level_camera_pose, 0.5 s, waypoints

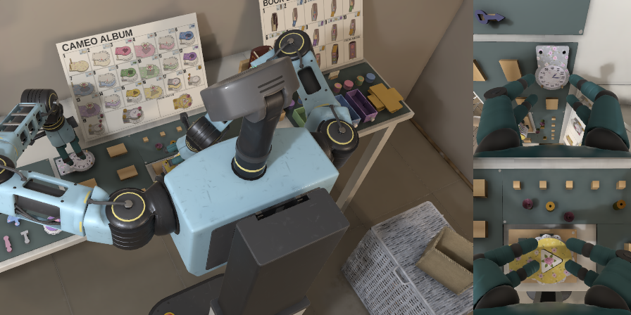R -10 1148 845, -19 91 37, 88 0 47, 34, tips 19 -25 110, 19 25 109, -19 26 110, -19 -26 110. L -325 1135 819, 19 98 9, -46 0 89, 48, tips 19 32 131, 19 -32 131, -19 -31 131, -19 32 131. Base. Camera 1204, 10 80 59, 99 -12 0
R497787461481591537588500547034t500500500i500500500m500500500r500500500 L419784455519598509454500589048t500500500i500500500m500500500r500500500 B500500500

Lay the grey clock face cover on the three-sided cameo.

R497780461481591537588500547034 Lm500500499r500500499
